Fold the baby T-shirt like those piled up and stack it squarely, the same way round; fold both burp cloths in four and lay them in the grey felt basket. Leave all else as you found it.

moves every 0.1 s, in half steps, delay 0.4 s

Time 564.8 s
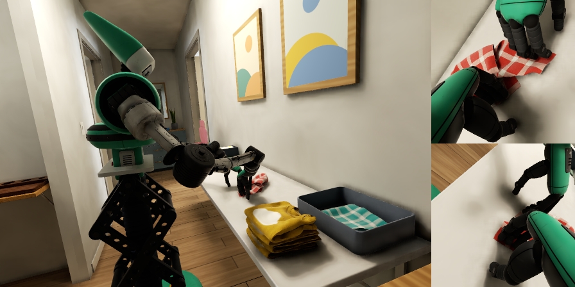C510 R523600474502600497469504595038t515520624i521573626m504574625r488574622l472576610e482539389 L514600510497600501402496520039t515480624i521425626m504427625r487426622l473425609e424545564

R493504483 L482502522501522503500
R495504484 L482504522499524502500m501500500
R494504485m500499500 L482504522500522500500
R494504487 L485504518500518500500
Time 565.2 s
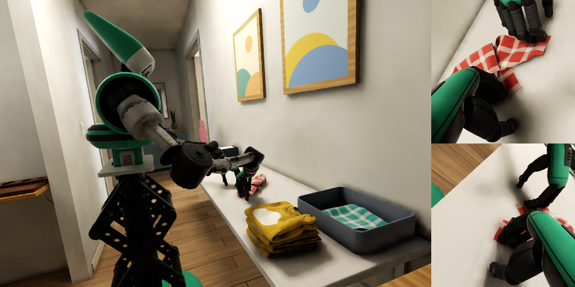C510 R522600471502600497469504595038t515520624i521573625m504574625r488574622l472576610e481539386 L510601514497600501407497536038t515480624i521427625m504427625r487426622l473425609e420542570

R495504490 L491504514501514503500i500500501m500500501
R498504493i501500501 L495504509
L498504506
hold
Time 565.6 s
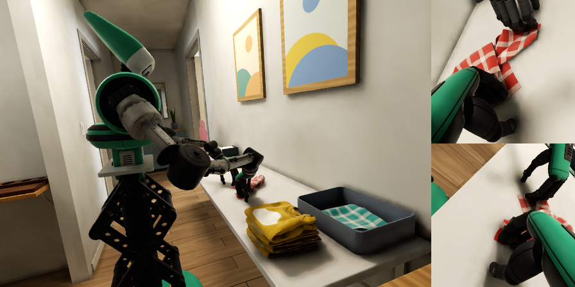C510 R521600468502600497469504595038t515520624i521573625m504574625r488574622l472576610e480538384 L507601518498600502414497551038t515480624i521427625m504427625r487426622l473425609e418537575

hold
hold
R499504496 L496506507500504500500m499500500
R498504493 L494504513500510500500
R497504491 L489504520501514503500i499501499
